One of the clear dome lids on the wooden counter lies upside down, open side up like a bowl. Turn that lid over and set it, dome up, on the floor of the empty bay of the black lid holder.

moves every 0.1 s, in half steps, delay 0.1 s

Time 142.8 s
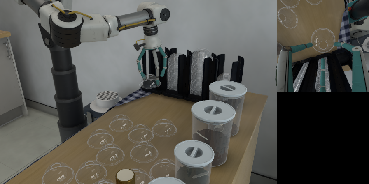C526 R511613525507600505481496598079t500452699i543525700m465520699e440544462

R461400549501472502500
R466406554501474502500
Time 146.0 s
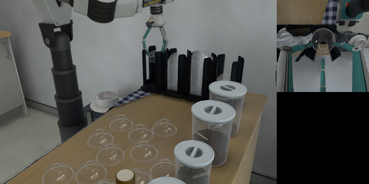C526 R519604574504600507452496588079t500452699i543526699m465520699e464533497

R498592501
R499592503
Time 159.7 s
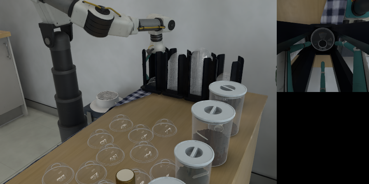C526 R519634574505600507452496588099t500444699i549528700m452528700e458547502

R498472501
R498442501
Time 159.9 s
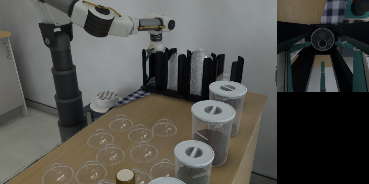C526 R519633574504600507452496588099t500444699i549528700m452528700e458546502

R499418503
R501398502
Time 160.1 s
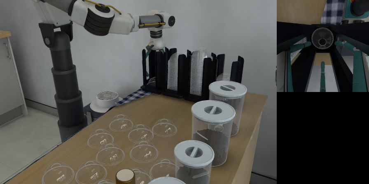C526 R519628574505600507452496588099t500444699i549528700m452528700e459545501

R499390503
R498386501
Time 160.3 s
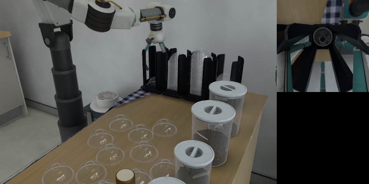C526 R519619574505600507452496588099t500444699i549528700m452528700e461541499

R498386501
R499386503
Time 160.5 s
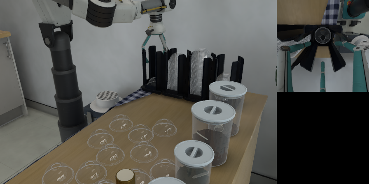C526 R519609574505600507452496588099t500444699i549528700m452528700e462536497

R499388503e515454495
R496390500
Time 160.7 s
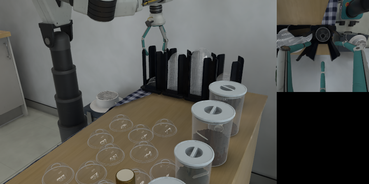C526 R519599574505600507452496588099t500444699i549528700m452528700e464532496

R489394492
R478400468
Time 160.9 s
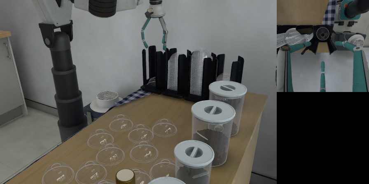C526 R519589574505600507452496588099t500444699i549528700m452528700e465528496

R466412445
R463432440
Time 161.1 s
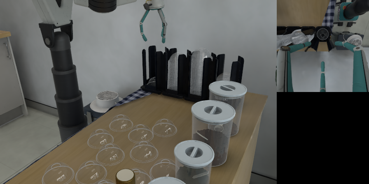C526 R517580571505600507452496588099t500444699i549528700m452528700e466523493

R468452451
R478474473
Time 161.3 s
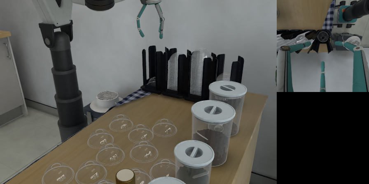C526 R513574565505600507452496588099t500444699i549528700m452528700e464521487

hold
R498496501
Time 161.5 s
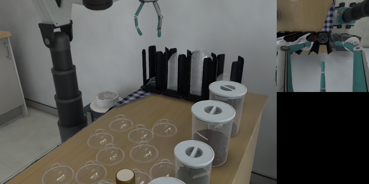C526 R512572562505600507452496588099t500444699i549528700m452528700e463520484

hold
hold
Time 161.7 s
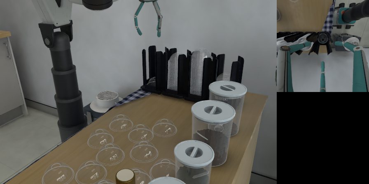C526 R512572562505600507452496588099t500444699i549528700m452528700e463520483

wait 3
R498500505
hold
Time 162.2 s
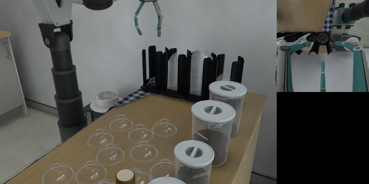C526 R512572562505600507452496588099t500444699i549528700m452528700e463519484

hold
hold
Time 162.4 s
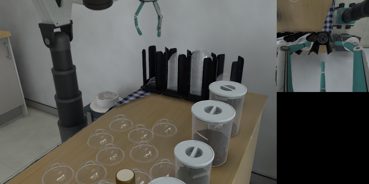C526 R512572563505600507452496588099t500444699i549528700m452528700e463520484

hold
hold
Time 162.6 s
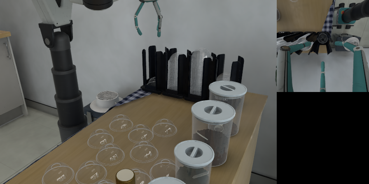C526 R512572563505600507452496588099t500444699i549528700m452528700e463520484

hold
hold
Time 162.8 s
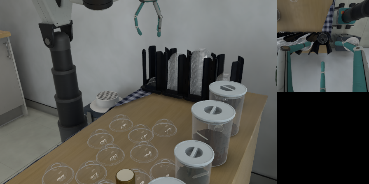C526 R512572563505600507452496588099t500444699i549528700m452528700e463520484

hold
hold
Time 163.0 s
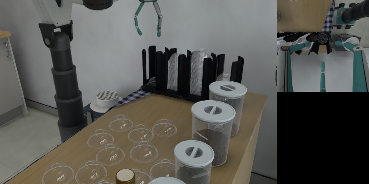C526 R512572563505600507452496588099t500444699i549528700m452528700e463520484

hold
hold
hold
hold
hold
R499498503
done
